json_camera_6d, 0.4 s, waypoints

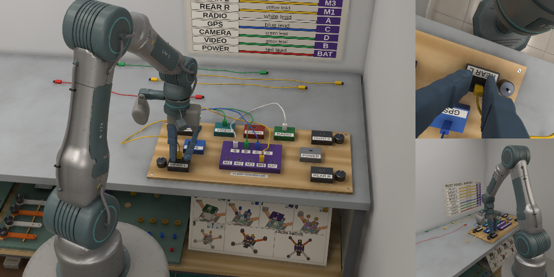R -84 44 1697, -4 87 50, -99 -9 7, 21. Base. Camera 1964, -3 -76 -65
{"arm": {"position": [-0.084, 0.044, 1.697], "rotation": [-0.106, 0.491, -0.865, -0.993, -0.090, 0.071], "gripper": 0.021}, "base": [0.000, 0.000, 0.000]}

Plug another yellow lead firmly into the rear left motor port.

{"arm": {"position": [-0.084, 0.044, 1.697], "rotation": [-0.106, 0.490, -0.865, -0.993, -0.091, 0.071], "gripper": 0.000}, "base": [0.000, 0.000, 0.000]}
